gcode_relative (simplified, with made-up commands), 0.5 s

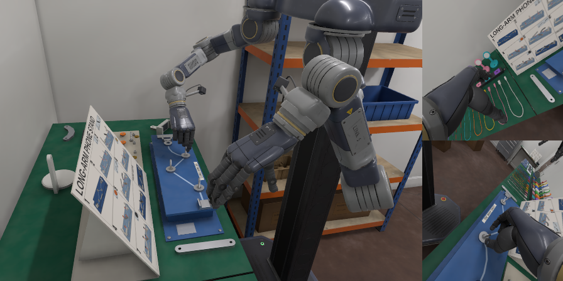R 344 -110 92, 0 0 -100, -16 99 0, 13, tips 15 26 125, 15 65 126, 7 44 72, -10 41 63, -21 40 57. L 337 398 279, 0 0 -100, -100 0 0, 96, tips 15 12 123, 21 -106 124, 4 -106 125, -13 -107 122, -28 -104 102. Base. Camera 528 809 613, -25 -85 -47, -97 25 6

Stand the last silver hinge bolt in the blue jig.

T1 G91 G1 X0.9 Y0.3 Z1.6 A0.0 B0.0 C0.0 S8.9
T1 M100 (thumb) -1.0 0.9 0.0
T1 M100 (index) 0.2 -1.1 0.0
T1 M100 (middle) -0.9 0.0 1.6
T1 M100 (ring) -0.1 -1.1 2.6
T1 M100 (little) -0.3 -1.1 1.9
